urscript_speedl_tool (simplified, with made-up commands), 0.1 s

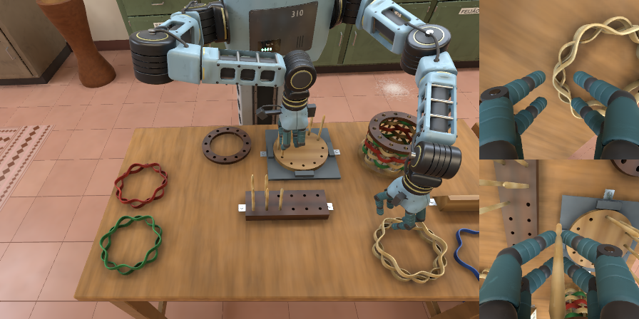R 109 563 534, 0 100 -1, -8 1 100, 3, tips 19 -10 131, 19 9 131, -19 6 130, -19 -6 130. L 363 665 361, 0 100 0, 50 0 -87, 31, tips 19 24 131, 19 -23 131, -19 -23 131, -19 23 131. Base. Camera 742, -4 76 65, 100 5 0

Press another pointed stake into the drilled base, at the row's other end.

right: speedl(in_tool([-0.013, 0.087, 0.001, -0.07, -0.02, 0.69]), a=5)
right: rq_move(255)
right: set_thumb([0.000, 0.000, 0.000])
right: set_index([0.000, 0.000, 0.000])
right: set_middle([0.000, 0.000, 0.000])
right: set_ring([0.000, 0.000, 0.000])
left: speedl(in_tool([0.000, 0.000, 0.000, 0.00, 0.00, 0.00]), a=5)
left: rq_move(183)
left: set_thumb([0.000, 0.000, 0.000])
left: set_index([0.000, 0.000, 0.000])
left: set_middle([0.000, 0.000, 0.000])
left: set_ring([0.000, 0.000, 0.000])
set_base([0.000, 0.000, 0.00])
